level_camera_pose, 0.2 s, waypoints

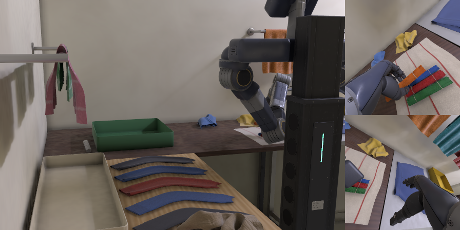R 705 295 1848, 0 100 0, 7 0 100, 96, tips 15 -12 123, 21 106 124, 4 106 125, -13 107 122, -28 104 102. L 478 388 1865, -1 100 0, 29 0 -96, 20, tips 15 -27 125, 21 -62 125, 4 -61 126, -13 -58 121, -28 -58 109. Base. Camera 468, 0 19 98, 100 0 0
R676574712500600500507500600096t500500500i500500500m500500500r500500500l500500500 L620597716499600500529500404020t500500500i500500500m500500500r500500500l500500500 B500500500

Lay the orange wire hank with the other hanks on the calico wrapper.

L625599718499600500526500403005t499478494i499511496m501507497r501505498l500499500
